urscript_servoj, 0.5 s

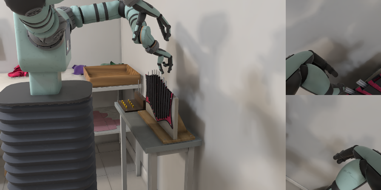R joints 134 113 -108 133 -114 85 -159, 359 -337 483, 0 0 -100, 100 0 0, 81, tips 13 -10 103, 18 89 104, 3 90 105. L joints 99 32 -96 102 87 -101 142, 491 28 292, 8 9 -99, -97 -24 -10, 9, tips 13 -24 104, 13 -55 106, 6 -36 62. Torso joints 362. Base. Camera 201 -1250 581, 14 95 -29, 99 -15 0
servoj([2.3318, 1.9742, -1.8836, 2.3165, -1.9836, 1.4905, -2.7708]) # right
rq_move(0) # right
set_thumb([0.013, -0.010, 0.103]) # right
set_index([0.018, 0.089, 0.104]) # right
set_middle([0.003, 0.090, 0.105]) # right
servoj([1.7306, 0.5613, -1.6671, 1.7847, 1.5188, -1.7575, 2.4713]) # left
rq_move(228) # left
set_thumb([0.013, -0.024, 0.104]) # left
set_index([0.013, -0.055, 0.106]) # left
set_middle([0.006, -0.036, 0.062]) # left
set_torso([0.362])
set_base([0.000, 0.000, 0.0000])

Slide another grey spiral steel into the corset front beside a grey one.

servoj([2.3311, 1.9771, -1.8842, 2.3154, -1.9835, 1.4900, -2.7744]) # right
servoj([1.6540, 0.9441, -1.6667, 2.0189, 1.3794, -1.6394, 2.3138]) # left
set_thumb([0.013, -0.025, 0.104]) # left
set_index([0.012, -0.055, 0.105]) # left
set_middle([0.005, -0.037, 0.062]) # left
set_base([0.000, 0.000, -0.0001])
